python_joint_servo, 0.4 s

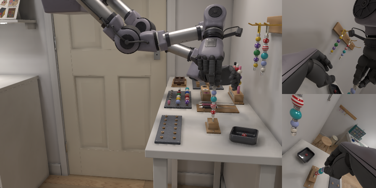R joints 37 -10 64 -46 -106 94, 573 -293 160, 1 0 -100, -15 -99 0, 4, tips 15 36 124, 21 53 126, 5 56 125, -12 43 56, -28 40 51. L joints 42 -17 27 100 -43 -51, 620 -186 142, 0 -98 -19, -95 6 -29, 21, tips 15 -29 125, 22 -65 126, 5 -65 125, -12 -65 122, -32 -65 109. Torso joints 620. Base. Camera 481 -1140 338, -17 95 -25, 99 17 -2
right.servo_j([0.640, -0.170, 1.115, -0.796, -1.851, 1.641])
right.gripper.move(0.004)
right.move_thumb(0.015, 0.036, 0.124)
right.move_index(0.021, 0.053, 0.126)
right.move_middle(0.005, 0.056, 0.125)
right.move_ring(-0.012, 0.043, 0.056)
right.move_little(-0.028, 0.040, 0.051)
left.servo_j([0.730, -0.305, 0.472, 1.752, -0.752, -0.889])
left.gripper.move(0.021)
left.move_thumb(0.015, -0.029, 0.125)
left.move_index(0.022, -0.065, 0.126)
left.move_middle(0.005, -0.065, 0.125)
left.move_ring(-0.012, -0.065, 0.122)
left.move_little(-0.032, -0.065, 0.109)
torso.move(0.620)
base.move(0.000, 0.000, 0.000)

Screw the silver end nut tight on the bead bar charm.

right.servo_j([0.475, -0.171, 1.407, -0.750, -1.600, 1.082])
right.gripper.move(0.006)
right.move_thumb(0.015, 0.034, 0.125)
right.move_index(0.021, 0.055, 0.126)
right.move_middle(0.005, 0.058, 0.126)
right.move_ring(-0.012, 0.042, 0.056)
right.move_little(-0.027, 0.039, 0.051)
left.servo_j([0.743, -0.303, 0.450, 1.767, -0.755, -0.905])
left.gripper.move(0.020)
left.move_thumb(0.015, -0.030, 0.124)
left.move_index(0.022, -0.065, 0.125)
left.move_ring(-0.013, -0.065, 0.122)
